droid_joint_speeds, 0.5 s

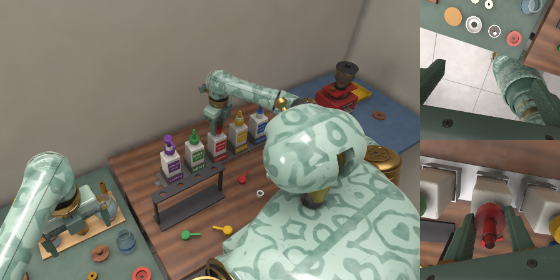R joints 81 27 -66 63 108 -118 55, 615 -235 162, 1 0 -100, 28 -96 1, 36. L joints 116 73 -88 120 152 -130 96, 388 339 328, 0 0 -100, -1 -100 0, 110. Torso joints 306. Base. Camera -65 345 993, 55 -44 -71, -61 -79 2

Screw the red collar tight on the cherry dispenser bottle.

[0.11, 0.02, -0.23, -0.01, 0.09, 0.15, 1.99, 0.72, 0.00, 0.00, 0.00, 0.00, 0.00, 0.00, 0.00, 0.00, 0.000, 0.000, 0.000, 0.000]
